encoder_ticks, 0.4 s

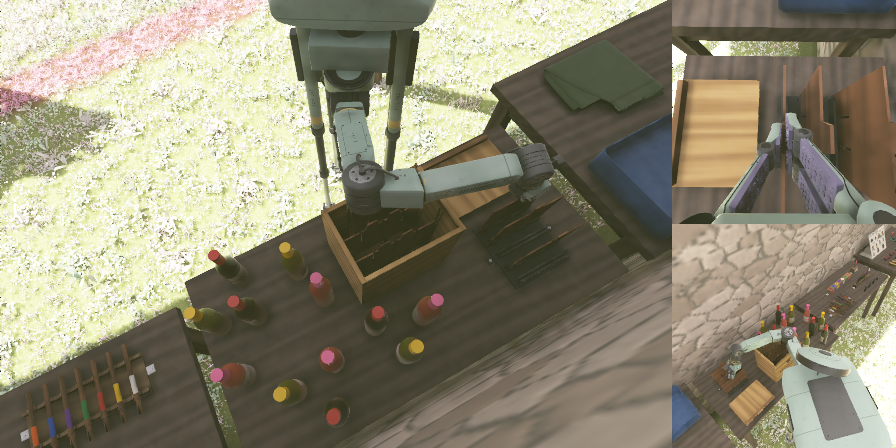R joints -6 106 -84 100 -66 70 -19, 439 506 935, -23 33 -91, 82 57 0, 3. Torso joints 614. Base. Camera 960 98 1860, -38 -10 -92, -12 99 -6
1982,3249,1089,3182,1296,2845,1832,3,614,0,0,2048

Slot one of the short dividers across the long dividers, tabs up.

1978,3274,1122,3157,1327,2881,1828,0,614,0,0,2048
